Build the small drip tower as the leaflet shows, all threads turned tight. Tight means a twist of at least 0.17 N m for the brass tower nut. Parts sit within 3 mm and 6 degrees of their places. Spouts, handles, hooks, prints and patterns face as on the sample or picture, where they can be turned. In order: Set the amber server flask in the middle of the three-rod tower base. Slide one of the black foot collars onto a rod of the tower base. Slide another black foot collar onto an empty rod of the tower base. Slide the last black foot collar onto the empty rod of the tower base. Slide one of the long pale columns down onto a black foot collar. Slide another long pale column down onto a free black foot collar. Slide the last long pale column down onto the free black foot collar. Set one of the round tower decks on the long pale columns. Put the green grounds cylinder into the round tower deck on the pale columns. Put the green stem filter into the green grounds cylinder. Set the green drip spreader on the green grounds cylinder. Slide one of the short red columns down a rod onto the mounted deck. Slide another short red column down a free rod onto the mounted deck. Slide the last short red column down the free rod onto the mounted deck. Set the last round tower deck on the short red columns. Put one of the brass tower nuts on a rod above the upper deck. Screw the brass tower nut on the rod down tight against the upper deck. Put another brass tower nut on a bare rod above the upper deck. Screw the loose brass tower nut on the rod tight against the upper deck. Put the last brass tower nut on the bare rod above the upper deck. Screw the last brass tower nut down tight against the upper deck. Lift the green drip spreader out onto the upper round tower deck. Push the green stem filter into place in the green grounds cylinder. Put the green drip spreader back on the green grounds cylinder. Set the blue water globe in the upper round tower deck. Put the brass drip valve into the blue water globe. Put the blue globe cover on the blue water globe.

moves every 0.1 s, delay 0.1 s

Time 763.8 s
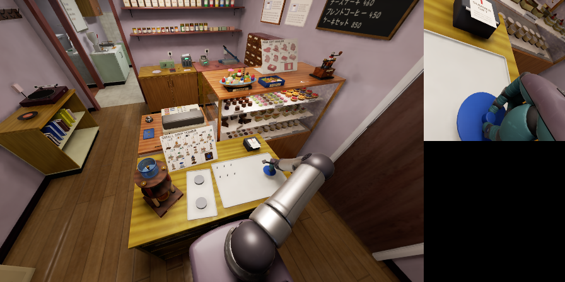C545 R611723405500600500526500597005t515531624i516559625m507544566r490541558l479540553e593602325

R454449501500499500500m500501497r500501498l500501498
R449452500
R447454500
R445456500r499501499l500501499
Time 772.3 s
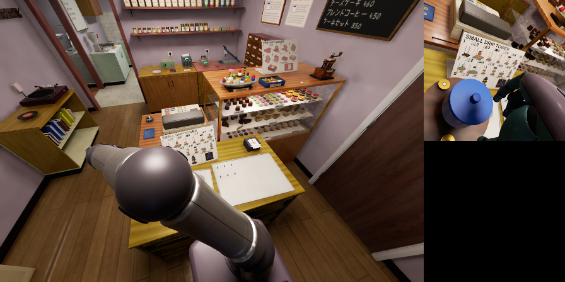C545 R424634345501600503527497596038t515510624i515584625m506543574r490540566l478539560e488544272

R512483466
R508488477
R505493487
hold
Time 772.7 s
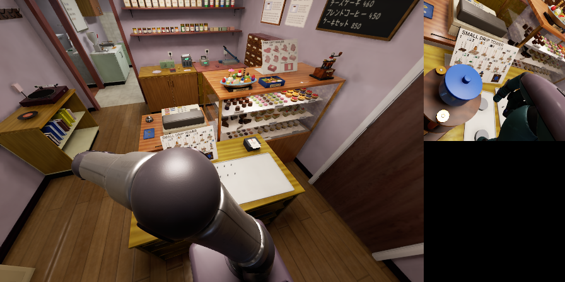C545 R428629334501600503527497596039t515510624i515584625m506543574r490540566l478539560e494541269

hold
hold
hold
hold
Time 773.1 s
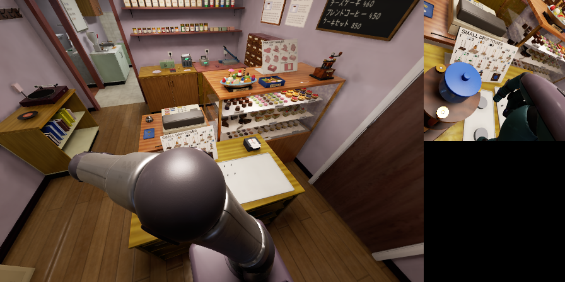C545 R428628333502600502527497596039t515510624i515584625m506543574r490540566l478539560e495540268

hold
hold
hold
hold
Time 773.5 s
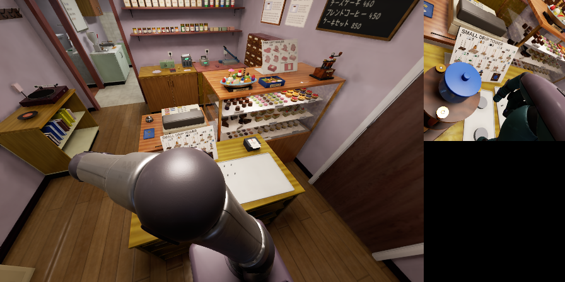C545 R428628333502600502527497596039t515510624i515584625m506543574r490540566l478539560e495540269

hold
